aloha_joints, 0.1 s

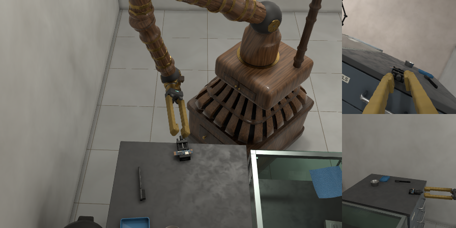R joints 17 54 143 -73 -95 132, 661 119 16, 58 82 0, 70 -49 52, 26. Camera 1306 829 1281, -41 -49 -77, -75 67 -2
[0.299, 0.948, 2.496, -1.269, -1.665, 2.302, 0.19]

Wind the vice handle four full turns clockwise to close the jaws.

[0.366, 0.933, 2.515, -1.336, -1.646, 2.292, 0.43]
